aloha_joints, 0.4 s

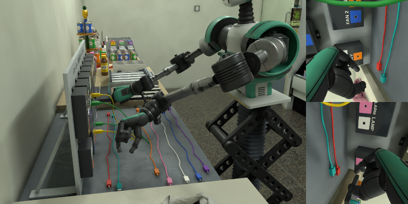R joints 50 42 -65 100 -5 -81 24, 578 -270 845, 22 -76 -61, 96 28 0, 14, tips 15 26 125, 15 67 125, 6 44 74, -10 40 66, -21 39 59. L joints 92 43 -116 103 16 -79 51, 576 268 860, 25 76 -61, -96 29 -3, 14, tips 15 -27 124, 15 -68 126, 7 -44 74, -10 -40 66, -21 -40 59. Torso joints 256. Base. Camera 626 1168 1336, -15 -93 -32, -99 16 -1
[1.610, 0.756, -2.031, 1.790, 0.271, -1.372, 0.895, 0.14, 0.015, -0.027, 0.124, 0.015, -0.068, 0.126, 0.007, -0.044, 0.074, -0.010, -0.040, 0.066, -0.021, -0.040, 0.059, 0.870, 0.737, -1.139, 1.738, -0.087, -1.407, 0.411, 0.15, 0.015, 0.026, 0.125, 0.015, 0.067, 0.125, 0.006, 0.044, 0.074, -0.010, 0.040, 0.066, -0.021, 0.039, 0.059, 0.256, 0.000, 0.000, 0.000]

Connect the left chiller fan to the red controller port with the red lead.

[1.499, 0.589, -1.961, 1.384, 0.409, -1.363, 0.906, 0.14, 0.016, -0.027, 0.124, 0.014, -0.067, 0.126, 0.007, -0.044, 0.074, -0.010, -0.040, 0.066, -0.021, -0.040, 0.059, 0.935, 0.569, -1.111, 1.376, -0.090, -1.434, 0.495, 0.15, 0.015, 0.026, 0.124, 0.015, 0.067, 0.125, 0.006, 0.044, 0.074, -0.010, 0.041, 0.065, -0.022, 0.039, 0.059, 0.257, 0.000, 0.000, 0.000]
